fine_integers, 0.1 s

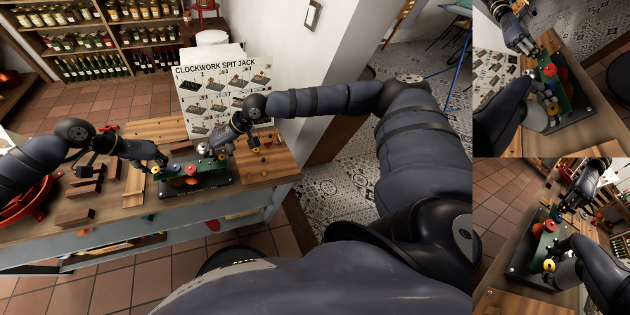R 461 -69 923, 1 0 -100, 18 98 0, 22, tips 15 28 124, 24 65 125, 6 65 125, -10 42 57, -22 42 51. L 473 161 923, 1 0 -100, -1 100 0, 21, tips 16 -28 125, 24 -64 126, 6 -64 125, -10 -42 57, -22 -41 52. Base. Camera 119 -20 1402, 55 -16 -82, -28 -96 0
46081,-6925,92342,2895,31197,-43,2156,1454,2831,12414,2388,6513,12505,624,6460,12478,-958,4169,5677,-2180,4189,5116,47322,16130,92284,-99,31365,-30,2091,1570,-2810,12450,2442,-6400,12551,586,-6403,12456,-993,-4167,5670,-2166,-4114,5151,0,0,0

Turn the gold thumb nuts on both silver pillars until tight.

45993,-6811,92318,7828,30444,-51,615,1657,3991,12135,2295,6093,12409,613,6020,12347,-1011,4202,5640,-2150,4197,5100,47300,16023,92267,4533,31039,-51,628,1567,-4635,11937,2276,-5426,12255,587,-5833,12210,-1000,-4192,5649,-2145,-4163,5097,0,0,2
